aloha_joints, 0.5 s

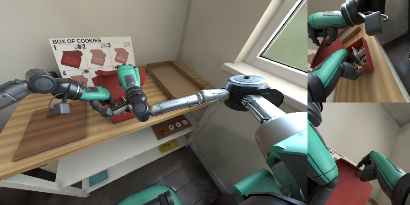R joints 85 41 -99 122 -35 -81 102, 569 -44 199, 93 8 -37, 37 3 93, 1, tips 15 37 124, 16 61 127, 7 45 62, -10 43 56, -22 42 51. L joints 78 48 -70 110 87 -58 -18, 480 44 83, 8 -5 -100, -28 96 -7, 3, tips 16 -34 124, 17 -60 126, 6 -45 63, -10 -43 56, -22 -42 51. Torso joints 227. Base. Camera 143 -30 430, 65 -27 -70, -34 -94 5
[1.356, 0.840, -1.222, 1.922, 1.517, -1.020, -0.310, 0.03, 0.016, -0.034, 0.124, 0.017, -0.060, 0.126, 0.006, -0.045, 0.063, -0.010, -0.043, 0.056, -0.022, -0.042, 0.051, 1.492, 0.723, -1.727, 2.126, -0.610, -1.413, 1.788, 0.01, 0.015, 0.037, 0.124, 0.016, 0.061, 0.127, 0.007, 0.045, 0.062, -0.010, 0.043, 0.056, -0.022, 0.042, 0.051, 0.227, 0.000, 0.000, 0.000]

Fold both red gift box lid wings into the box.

[1.300, 0.984, -1.138, 1.971, 1.458, -0.878, 0.157, 0.18, 0.015, -0.024, 0.124, 0.015, -0.070, 0.126, 0.006, -0.044, 0.071, -0.010, -0.041, 0.064, -0.021, -0.040, 0.056, 1.623, 0.782, -1.560, 2.262, -0.048, -1.397, 1.596, 0.19, 0.015, 0.024, 0.124, 0.015, 0.071, 0.125, 0.006, 0.044, 0.073, -0.010, 0.040, 0.062, -0.021, 0.039, 0.058, 0.227, 0.000, 0.000, 0.000]
